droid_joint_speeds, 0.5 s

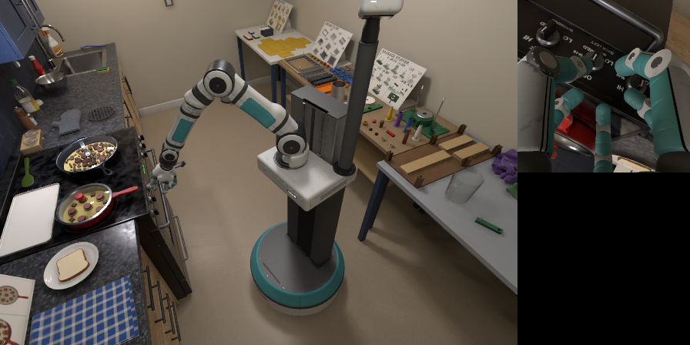R joints 38 37 108 -10 8 -75, 544 -390 164, 34 -30 -89, 69 72 2, 47, tips 0 -32 146, 30 -10 146, 19 25 146, -19 25 146, -30 -10 147. Torso joints 751. Base. Camera 651 680 1125, -38 -61 -70, -81 58 -7

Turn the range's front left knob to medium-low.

[0.19, 0.46, 0.17, -0.49, -1.47, -0.26, 0.70, 0.000, 0.000, 0.000, 0.000, 0.000, 0.000, 0.000, 0.000, 0.000, 0.000, 0.000, 0.000, 0.000, 0.000, 0.000, 0.000, 0.000, 0.000, 0.000]
